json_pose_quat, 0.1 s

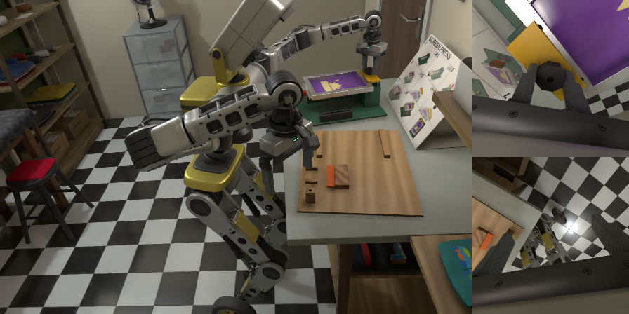R 300 -380 310, 0 1 -100, -51 -86 -1, 110. L 426 552 148, 0 1 -100, -86 51 0, 36. Base. Camera 466 -1007 836, -34 74 -58, 94 32 -13
{"right": {"position": [0.300, -0.380, 0.310], "rotation": [0.004, -0.965, 0.262, 0.001], "gripper": 0.110}, "left": {"position": [0.426, 0.552, 0.148], "rotation": [0.002, -0.497, 0.868, 0.002], "gripper": 0.036}, "base": [0.000, 0.000, 0.000]}

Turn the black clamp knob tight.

{"left": {"position": [0.425, 0.551, 0.148], "rotation": [-0.001, -0.280, 0.960, -0.001], "gripper": 0.000}}
